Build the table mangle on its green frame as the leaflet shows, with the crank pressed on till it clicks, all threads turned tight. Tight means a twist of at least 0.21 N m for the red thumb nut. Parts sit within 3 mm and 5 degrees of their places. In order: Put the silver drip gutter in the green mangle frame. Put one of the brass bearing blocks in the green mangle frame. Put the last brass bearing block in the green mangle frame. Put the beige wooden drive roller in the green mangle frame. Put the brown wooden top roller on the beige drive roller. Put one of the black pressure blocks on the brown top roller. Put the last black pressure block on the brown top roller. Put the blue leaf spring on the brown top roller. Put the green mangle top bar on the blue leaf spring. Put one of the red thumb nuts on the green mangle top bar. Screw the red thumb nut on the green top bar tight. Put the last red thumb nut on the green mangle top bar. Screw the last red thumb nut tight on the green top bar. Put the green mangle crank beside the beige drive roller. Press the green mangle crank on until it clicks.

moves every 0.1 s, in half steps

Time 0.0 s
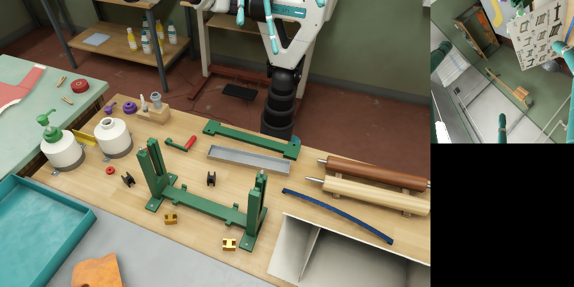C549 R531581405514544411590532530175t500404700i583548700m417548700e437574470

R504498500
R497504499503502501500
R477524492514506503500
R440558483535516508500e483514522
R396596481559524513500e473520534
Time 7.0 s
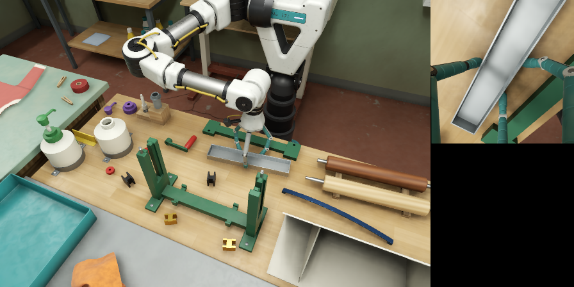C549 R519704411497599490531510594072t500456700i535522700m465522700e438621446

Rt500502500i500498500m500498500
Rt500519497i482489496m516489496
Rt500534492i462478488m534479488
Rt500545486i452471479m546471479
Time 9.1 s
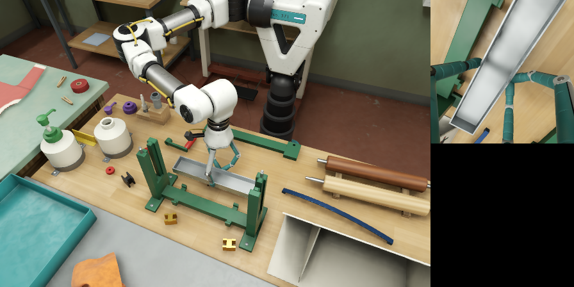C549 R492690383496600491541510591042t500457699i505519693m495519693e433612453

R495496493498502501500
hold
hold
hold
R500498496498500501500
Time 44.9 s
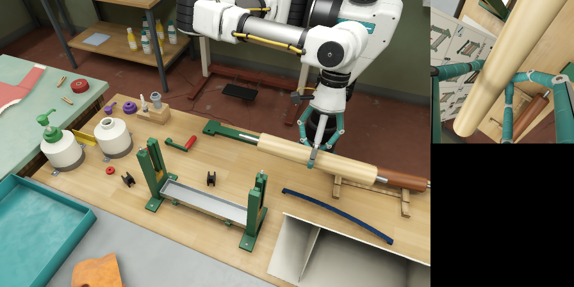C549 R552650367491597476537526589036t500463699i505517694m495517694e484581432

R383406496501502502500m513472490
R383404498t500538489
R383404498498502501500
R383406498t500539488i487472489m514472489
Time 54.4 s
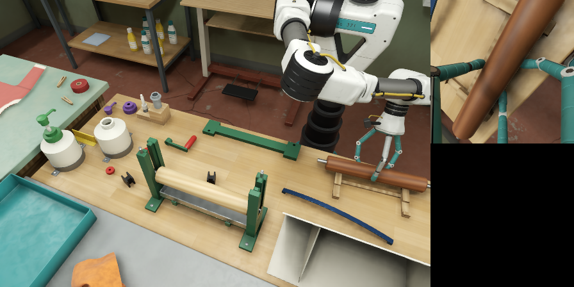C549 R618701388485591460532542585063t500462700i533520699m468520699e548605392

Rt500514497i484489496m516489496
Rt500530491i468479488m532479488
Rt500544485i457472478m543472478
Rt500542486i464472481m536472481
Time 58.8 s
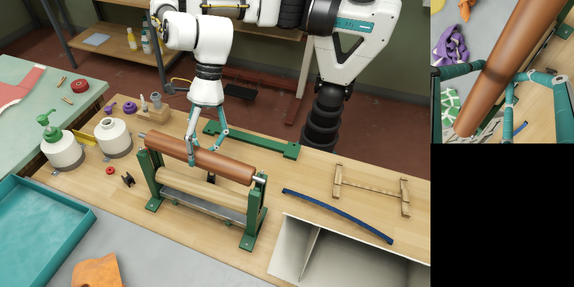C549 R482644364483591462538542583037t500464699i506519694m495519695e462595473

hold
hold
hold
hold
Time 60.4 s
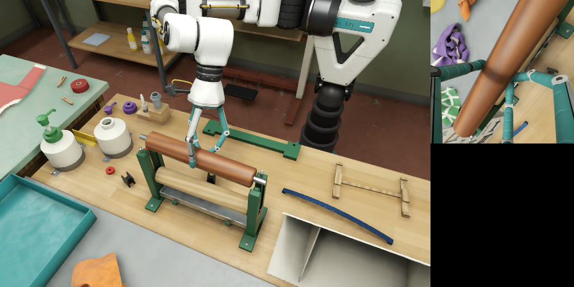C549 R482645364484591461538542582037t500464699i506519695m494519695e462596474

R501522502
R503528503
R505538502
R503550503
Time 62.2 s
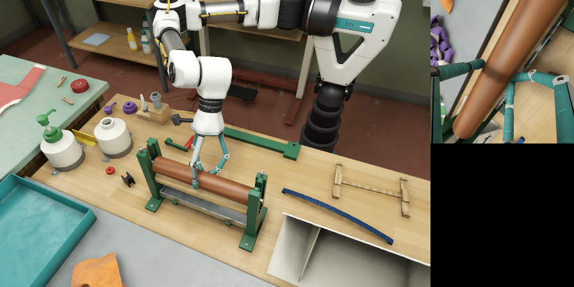C549 R482668364484590460538543582042t500461700i506521695m494521695e461604476

R503474503t500498500i503500500m497500500
R504456505499502498500t500495500i509501501m491501501
R506440510499508496500t500490500i524507503m476507503
R510444531497522493500t500489500i533506503m468509503
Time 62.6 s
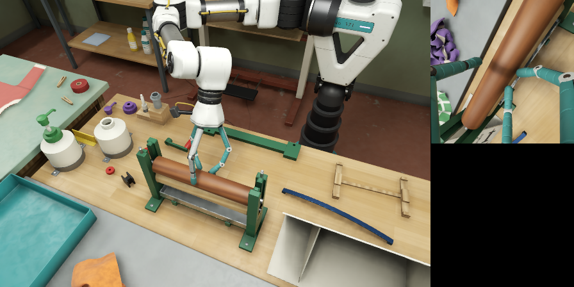C549 R482661365485590460540543581065t500453700i524526697m476526698e461602476

R517462555495538487500t500494500i528502503m472502503
R522488579493556481500t500499500i510497501m489496501
R524512589491568476500t500503500i498495501m501493501
R523544581489574472500t500508500i490494500m510493500
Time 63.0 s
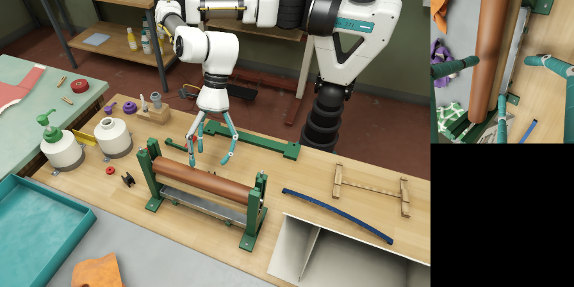C549 R485660377482590461568540562082t500451700i540523699m460523700e461602484

R518568564488576470500t500512500i490494500m510494500e497522557
R514588546483576468500t500512500i490494500m511494500
R511602534480574465500t500512500i491495500m509495500
R510606531475572465500t500505500i496497500m504498500
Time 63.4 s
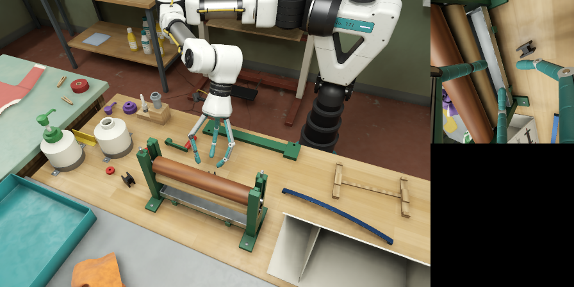C549 R487672384481590460591531528055t500465700i529517699m471516700e460606492

R508604527474568467500t500505500i497498500m503498500
R508584520476554473500t500507498i491495498m509495498
R508560514481540479500t500503500i498499500m502499500
R506532509
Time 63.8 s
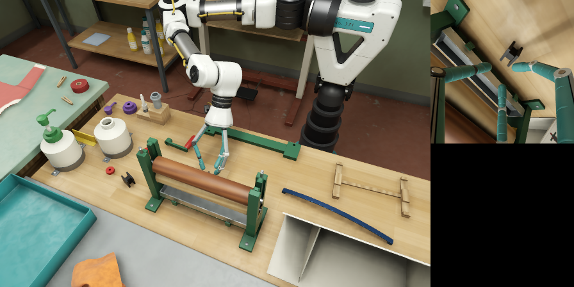C549 R488687388482587454598517493039t500473699i522513698m478513699e461612499

Rt500498501i504502501m496502501
hold
R504498500500502500500
hold
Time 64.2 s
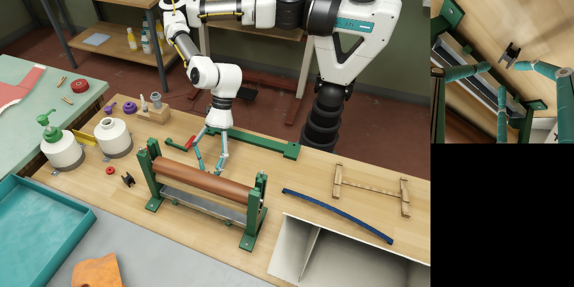C549 R488689388482587453598514488046t500471700i525515699m475514700e461613500

hold
R503498501
R503504501
R503518501500498500500
R503534501
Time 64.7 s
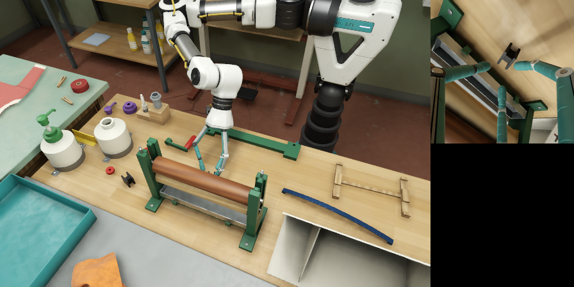C549 R488690388482587454598514488046t500471700i526515699m475514700e461613500

R501552502
R501554502
R503546501e499508498
R503528501t500506500i495497500m505497500
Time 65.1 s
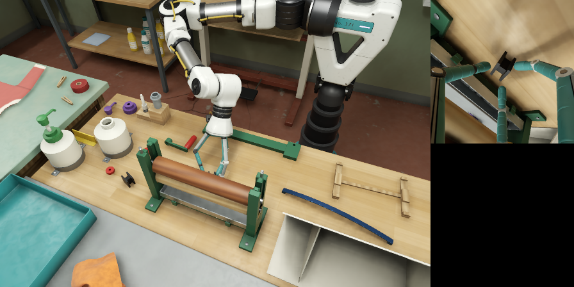C549 R488699388482587454598514489046t500471700i526515699m475514700e461615499

R503514501t500512500i490495500m510495500
Rt500512500i490494500m511494500
Rt500504498i495497498m505497498
Rt500515494i484487493m515489493
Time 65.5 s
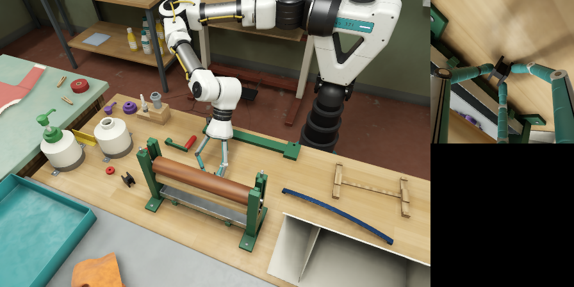C549 R488701388482587453598514489031t500477700i518513700m483512700e461615499

Rt500527489i471479486m527481486
Rt500531488i471478485m529479485
Rt500534487i479477488m522477488
Rt500532488i487476491m514476491
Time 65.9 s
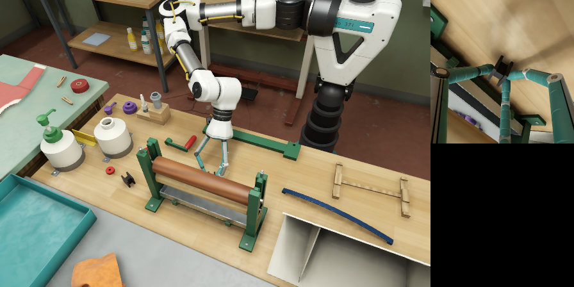C549 R488701388482587453598514489017t500478699i505511695m495510695e461615499

Ri487475491m513475491
R502500499i488475491m512475491
R500500500i489474491m511475491
hold
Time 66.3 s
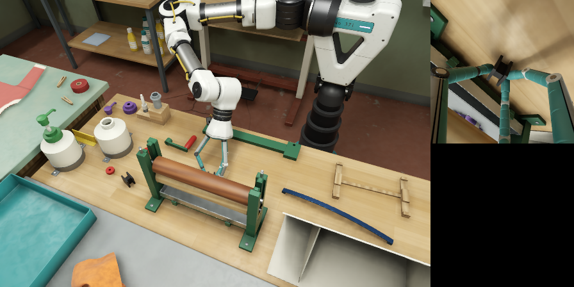C549 R488701388482587453598514489016t500477699i504510696m495509696e461615498

Ri492474491m510474491
Rt500534487i493474491m509474491
Ri494473492m508474492
Ri495473492m507474492
R503498501i496473492m506474492
R502490499i497473493m504474493
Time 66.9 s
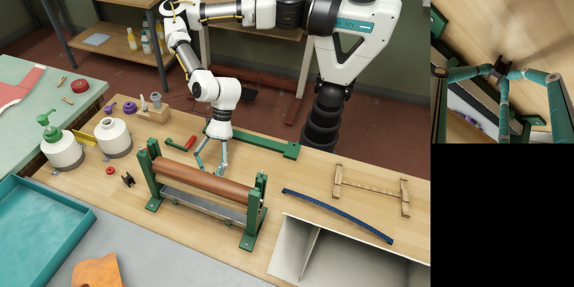C549 R488701388482587453598514489016t500476699i505508696m495508696e461615499

R504478499
R510452492500502500500
R516424485500504500500
R524398473500508500500
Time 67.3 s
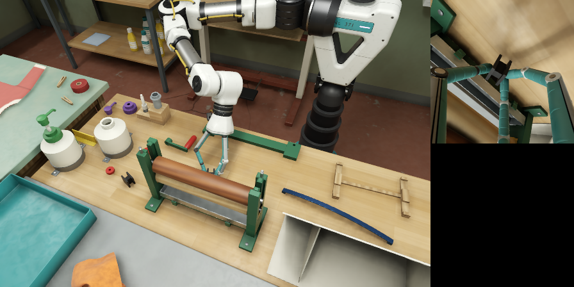C549 R489693387482587454598514487016t500476699i505508696m495508696e461614498

R529382465499510498500e498466456
R535372458501512497500
R536368456501512497500
R536368456502512499500
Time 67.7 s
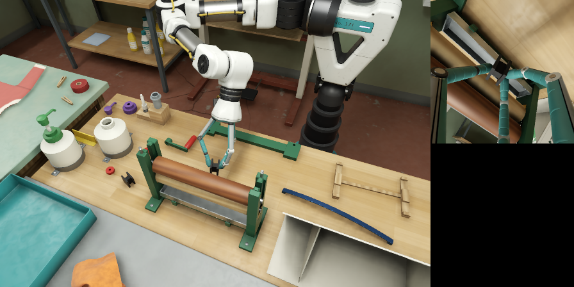C549 R493673380480587455597512481016t500476699i505508696m495508696e460608489

R536368456502512499500
R537366458500514500500
R537366458500514500500e512444427
R536368456500514500500e518438424
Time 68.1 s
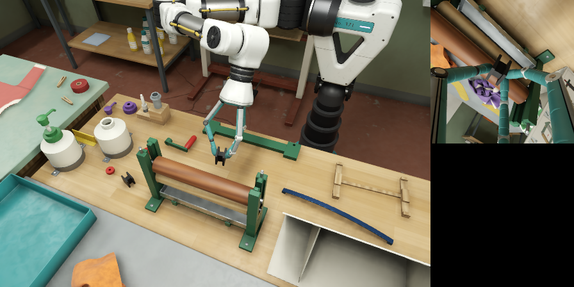C549 R499651373477587457596512473016t500476699i505508696m495508696e462601475

R539372452501512497500t500536486i497474493m503474493e525434421
R548392441501512497500
R559414425500512500500
R572446410500514500500
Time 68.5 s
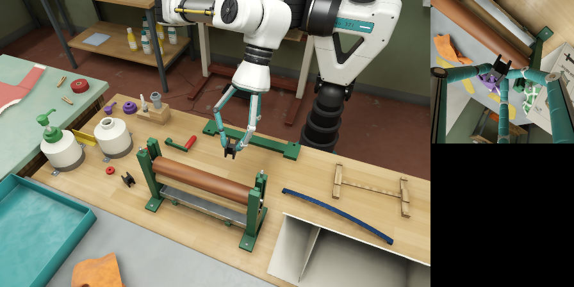C549 R506634363475588459594511467015t500476699i505508696m495507696e467590460

R579472400500514500500
R575504406500514500500
R565526419498512501500
R545538446498510501500
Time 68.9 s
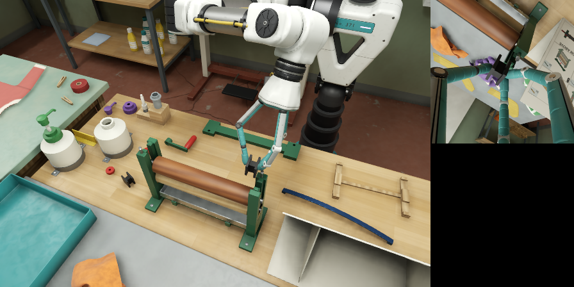C549 R518635347472588462591511460015t500476699i505508696m495507696e477586440

R527540470
R513526489497504499500
R506512498
Rt500537485i498474493
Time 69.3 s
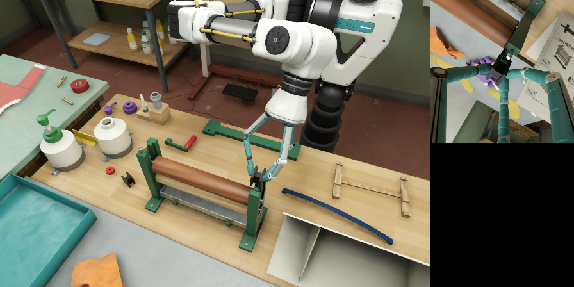C549 R519639345472588462590510457015t500476699i505508696m495507696e479588435

hold
hold
hold
R503502503497500499500
R506506504495500498500
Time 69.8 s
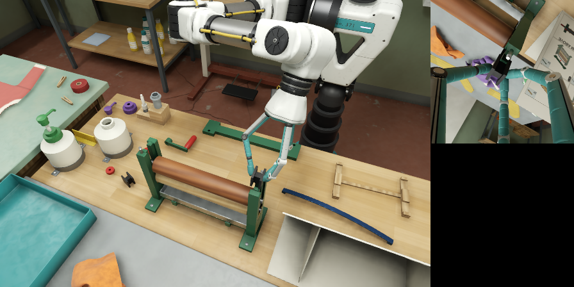C549 R520640345472588461590510457015t500476698i505507696m495507696e479589436

R507512506494502496500
R507516506
R506524504
R503534503
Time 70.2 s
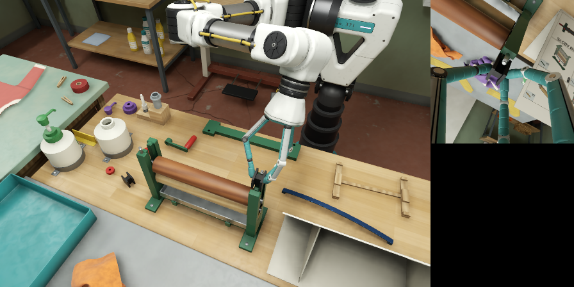C549 R520643345473587459590507456015t500476698i505507696m495507696e477591437

R503554501e491524506
R503568501t500538485i498475494m502475494e490530506
R503570501
R503562501
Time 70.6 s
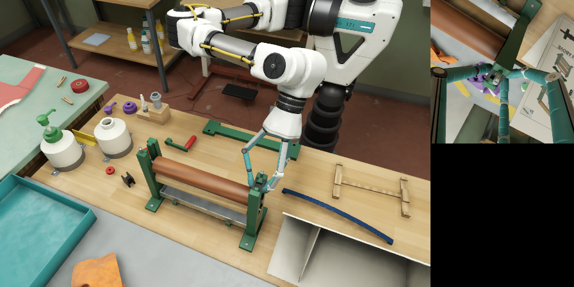C549 R520654345473588460590507456016t500476698i506508696m495508696e476595437

R503542501
R503526501
hold
R503504501
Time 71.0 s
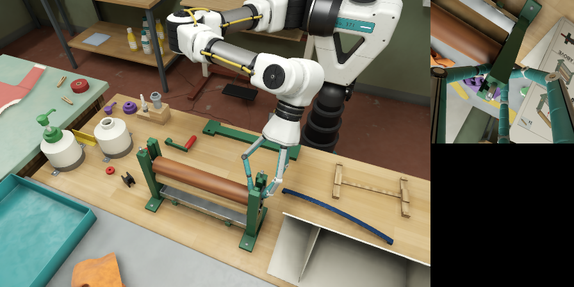C549 R520658346473587459590507456016t500476698i506508696m495508696e476598437

hold
hold
Rt500520494i496491497m504491497
R503498501t500500501i500500501m500500501
R503488501t500499500i501500500m499500500
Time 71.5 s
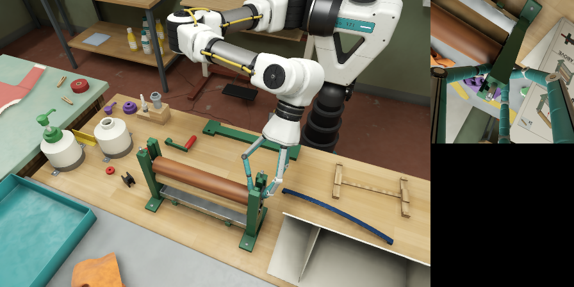C549 R520658346473587460590507456018t500475699i506510697m494509697e476598437

R503474501t500498500i502500500m498500500
R502446499t500498499i503500499m498500499
R503418501t500498500m497501500
R504396500500494500500t500491501i516506502m484506502
